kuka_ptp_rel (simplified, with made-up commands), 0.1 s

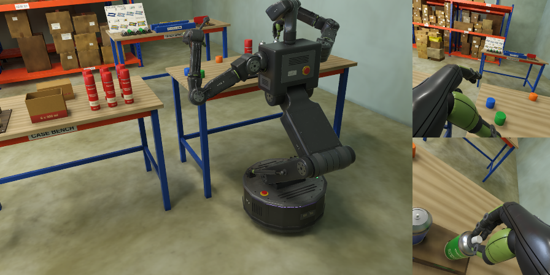R joints 107 50 -79 90 74 -86 45, 564 -272 994, 2 1 -100, 99 -11 2, 10, tips 15 31 124, 24 56 125, 6 57 125, -10 43 56, -22 41 51. L joints -1 64 69 128 89 -84 60, 336 396 1094, 60 -56 -57, -80 -49 -36, 96, tips 15 12 123, 23 -106 124, 6 -106 125, -10 -40 66, -21 -39 59. Torso joints 244. Base. Camera -1461 1031 1472, 83 -30 -46, -37 -93 -6

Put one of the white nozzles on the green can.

R: PTP_REL {A1 0.29, A2 -0.07, A3 0.17, A4 -0.22, A5 0.18, A6 -0.34, A7 -0.22}
R: GRIP(31.8)
R: SET_thumb({thumb_x 0.0, thumb_y -9.9, thumb_z -0.1})
R: SET_index({index_x 1.1, index_y 13.0, index_z 0.0})
R: SET_middle({middle_x -0.1, middle_y 14.0, middle_z 0.0})
R: SET_ring({ring_x 0.4, ring_y -0.5, ring_z 2.3})
R: SET_little({little_x -0.6, little_y -0.5, little_z 3.2})
